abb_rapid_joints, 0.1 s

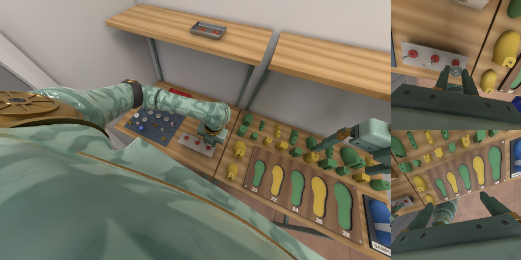R joints 97 55 -93 117 127 -108 96, 405 -243 292, 0 0 -100, 0 -100 0, 110. L joints 53 34 -81 113 90 -109 118, 344 117 92, 0 0 -100, 11 -99 0, 29. Torso joints 436. Base. Head 32 59. Camera 94 36 632, 43 27 -86, 54 -84 0
T_ROB_R: MoveAbsJ [97.4,55.2,-93.4,116.7,126.8,-108.1,96.1], vmax, fine, tool0;
T_ROB_R: g_MoveTo 110.0;
T_ROB_L: MoveAbsJ [53.1,34.0,-80.6,113.4,89.5,-109.5,118.3], vmax, fine, tool0;
T_ROB_L: g_MoveTo 29.4;
Set_torso [435.8];
Set_base [0.0,0.0,0.0];
Set_head [32.5,59.3];

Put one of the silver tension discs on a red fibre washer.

T_ROB_L: MoveAbsJ [52.7,34.0,-80.7,113.3,89.1,-109.2,118.2], vmax, fine, tool0;
T_ROB_L: g_MoveTo 19.5;
Set_base [0.1,0.0,0.0];
